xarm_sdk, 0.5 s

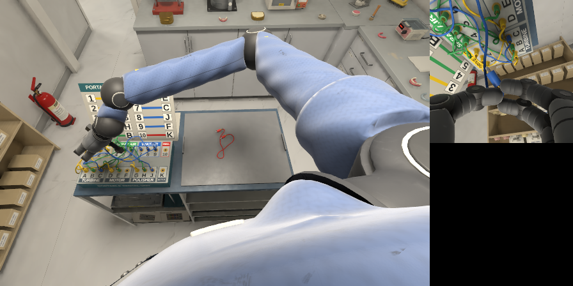R 675 220 236, 42 49 -76, -64 76 14, 0, tips 0 -10 158, 15 7 160, -15 5 160. Base. Head -25 58. Camera 121 -33 905, 47 -22 -85, -43 -90 0
arm.set_servo_cartesian([675.2, 220.4, 236.0, 169.6, 39.6, -146.7])
arm.set_gripper_position(0)
arm.move_thumb(0.0, -9.5, 158.3)
arm.move_index(15.2, 7.2, 159.7)
arm.move_middle(-15.2, 5.3, 160.1)
base.move(0.0, 0.0, 0.0)
head.move(-25.3, 58.3)

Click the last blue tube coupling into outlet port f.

arm.set_servo_cartesian([647.0, 187.3, 124.7, 157.4, 43.5, -161.4])
arm.move_thumb(0.0, -6.5, 156.6)
arm.move_index(15.2, 5.2, 158.7)
arm.move_middle(-15.2, 1.4, 158.4)
head.move(-25.2, 58.2)
